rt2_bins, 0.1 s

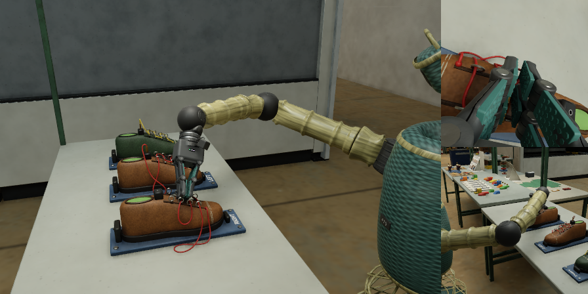R 811 41 950, 11 71 -70, 92 21 34, 6. Camera 767 969 1426, -6 -94 -35, -100 7 -1

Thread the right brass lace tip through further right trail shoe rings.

0 127 129 130 132 127 130 255
